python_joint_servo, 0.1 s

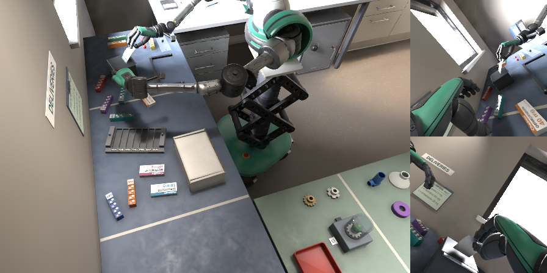R joints 76 54 -89 95 -53 -27 131, 676 -149 139, 76 31 -57, 53 22 82, 0, tips 15 40 123, 21 51 125, 4 52 125, -12 48 121, -27 49 109. L joints 84 35 -68 45 132 -61 -72, 696 174 164, 20 -43 -88, -39 79 -47, 76, tips 15 -1 124, 21 -92 125, 4 -92 125, -12 -93 122, -27 -91 109. Torso joints 235. Base. Camera 546 1106 922, -12 -62 -78, -98 18 1
right.servo_j([1.320, 0.944, -1.553, 1.666, -0.931, -0.477, 2.286])
right.gripper.move(0.000)
right.move_thumb(0.015, 0.040, 0.123)
right.move_index(0.021, 0.051, 0.125)
right.move_middle(0.004, 0.052, 0.125)
right.move_ring(-0.012, 0.048, 0.121)
right.move_little(-0.027, 0.049, 0.109)
left.servo_j([1.471, 0.603, -1.183, 0.785, 2.304, -1.061, -1.255])
left.gripper.move(0.076)
left.move_thumb(0.015, -0.001, 0.124)
left.move_index(0.021, -0.092, 0.125)
left.move_middle(0.004, -0.092, 0.125)
left.move_ring(-0.012, -0.093, 0.122)
left.move_little(-0.027, -0.091, 0.109)
torso.move(0.235)
base.move(0.000, 0.000, 0.000)

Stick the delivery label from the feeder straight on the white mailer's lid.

right.servo_j([1.401, 0.961, -1.590, 1.697, -0.834, -0.467, 2.231])
right.move_thumb(0.016, 0.046, 0.121)
right.move_index(0.021, 0.047, 0.123)
right.move_middle(0.004, 0.049, 0.123)
right.move_ring(-0.012, 0.047, 0.121)
left.servo_j([1.470, 0.603, -1.183, 0.786, 2.304, -1.060, -1.255])
left.gripper.move(0.077)
left.move_index(0.021, -0.092, 0.126)
left.move_middle(0.004, -0.091, 0.125)
left.move_ring(-0.013, -0.094, 0.122)
left.move_little(-0.028, -0.094, 0.107)
